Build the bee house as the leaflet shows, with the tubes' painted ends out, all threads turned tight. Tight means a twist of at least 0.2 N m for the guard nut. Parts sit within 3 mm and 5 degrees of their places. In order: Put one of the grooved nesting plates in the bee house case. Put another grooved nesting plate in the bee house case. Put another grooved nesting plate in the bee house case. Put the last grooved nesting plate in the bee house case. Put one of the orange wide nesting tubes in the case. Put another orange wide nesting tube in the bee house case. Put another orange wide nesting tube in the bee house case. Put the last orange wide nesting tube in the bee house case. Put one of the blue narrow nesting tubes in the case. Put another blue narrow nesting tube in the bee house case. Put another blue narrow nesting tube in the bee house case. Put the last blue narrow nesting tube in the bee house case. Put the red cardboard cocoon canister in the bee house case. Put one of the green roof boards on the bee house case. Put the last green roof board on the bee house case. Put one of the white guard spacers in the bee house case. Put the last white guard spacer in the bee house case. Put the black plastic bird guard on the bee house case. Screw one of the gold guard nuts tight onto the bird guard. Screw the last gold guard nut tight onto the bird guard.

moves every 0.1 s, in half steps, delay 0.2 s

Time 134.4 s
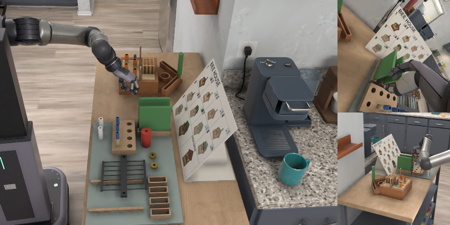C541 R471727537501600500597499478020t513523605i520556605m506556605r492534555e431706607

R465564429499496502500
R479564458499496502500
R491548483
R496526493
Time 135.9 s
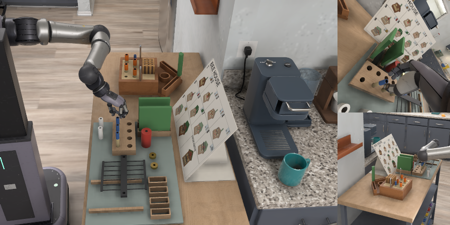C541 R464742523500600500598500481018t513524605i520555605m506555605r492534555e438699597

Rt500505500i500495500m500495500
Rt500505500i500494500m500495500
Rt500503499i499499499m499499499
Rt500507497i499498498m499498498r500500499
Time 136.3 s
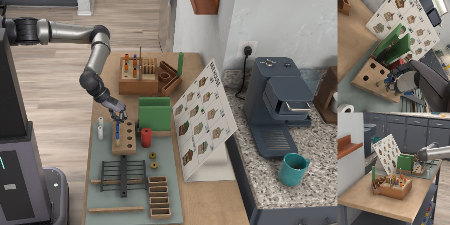C541 R464748523500600500598500481007t513529605i520549606m506549606r492534555e438699597

R499498498t501512495i498496498m499496497r500500497
R499482498t501512495
R499462498t501511496i499494498m500495498
R497450497t501509497r500500498
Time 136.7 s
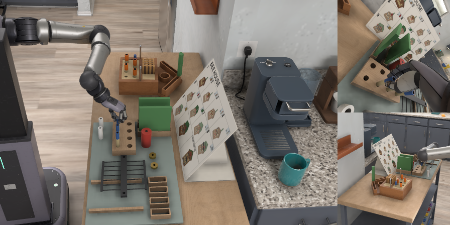C541 R464748523500600500598500481005t513531604i520549605m505549605r492534554e438699597

R497452497r500500498e498508501
R497468497r500500498
R499484498
Rt501510497r500500498
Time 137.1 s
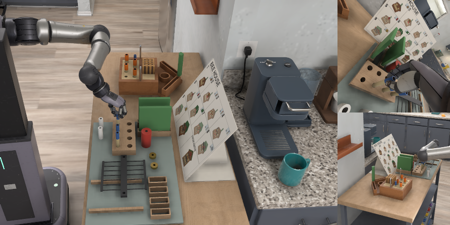C541 R464741523500600500598500481004t513532604i520548605m505548605r492534551e438699597

hold
hold
R504496514500496500500r500501498
R511490534502490501500
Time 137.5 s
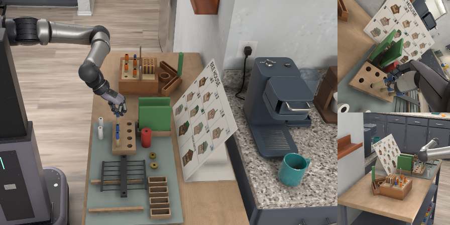C541 R464739523500600500598500481004t513531604i520548605m505548605r492534549e438700597

R520482566501482502500
R527474592501476502500
R532470610501470504500r500501499
R533466620501468504500
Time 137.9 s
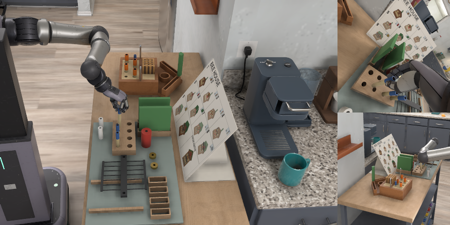C541 R466737528499600500599501486004t513531604i520548605m505548605r492535547e436702600

R530466624501464504500
R527466625501464504500e456494562
R523466626501462504500e458476563
R520464627500462506500e461458561
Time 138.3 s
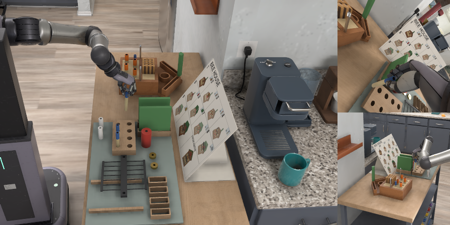C541 R472732548496600499600504504004t513531604i520548605m505548605r492536547e428708611

R516464628501466504500e455458560
R510464626501472504500e449462560
R503464628501474502500e445474552
R495462628501474504500e438468554
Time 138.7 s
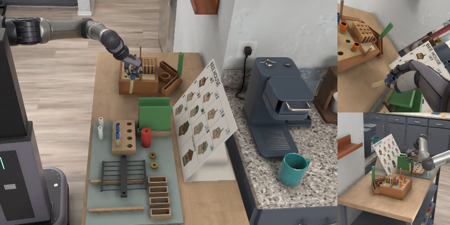C541 R476726571493600498596507526004t513531604i520548605m505548605r492536547e420703622

R485464627499472504500e435466550
R475464626499472504500e429454550
R467464624499470504500e429460543
R463468623499468504500e431458536
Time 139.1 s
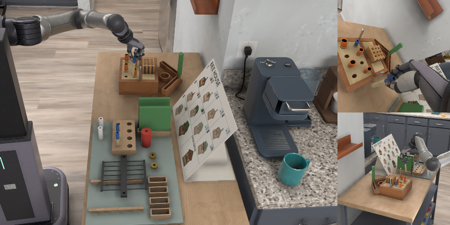C541 R476720593491600496591510541004t513531604i520548605m505548605r492536547e409697631

R465484619499466504500e433466530
R467508611499462504500e437482523
R474548580497464503500e457508512
R484578547497466503500e480526503
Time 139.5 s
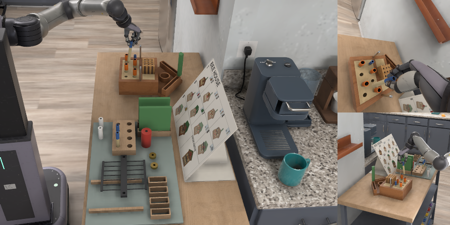C541 R470715615490599493581512557004t513531604i520548605m505548605r492536547e397690639

R493584517497476503500e494532498
R496566505499482502500e501528496
R498536499
R497516497
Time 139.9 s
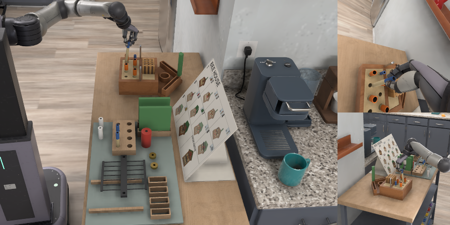C541 R467726626490599489568515572004t513531604i520548605m505548605r492536547e391693640

hold
hold
hold
hold
